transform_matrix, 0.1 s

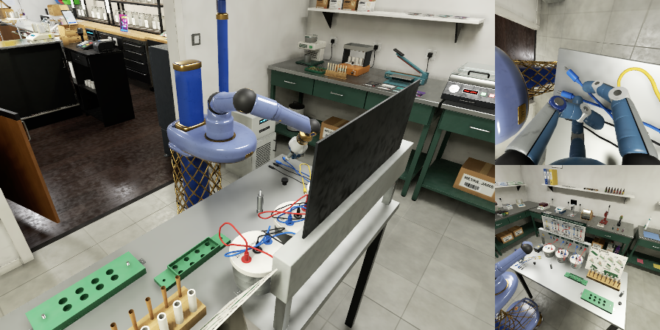R 385 164 49, -51 21 -83, 77 -32 -55, 26, tips 0 28 102, 15 9 146, -15 9 146. Base. Camera 1104 -984 794, -56 65 -51, 75 66 2
matrix: 0.384 0.770 -0.510 0.385 0.923 -0.319 0.214 0.164 0.002 -0.553 -0.833 0.049; gripper: 0.026; thumb: 0.000 0.028 0.102; index: 0.015 0.009 0.146; middle: -0.015 0.009 0.146
base: 0.000 0.000 0.000

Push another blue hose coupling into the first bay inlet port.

matrix: 0.384 0.770 -0.509 0.366 0.923 -0.319 0.214 0.170 0.002 -0.552 -0.834 0.029; index: 0.016 0.009 0.146
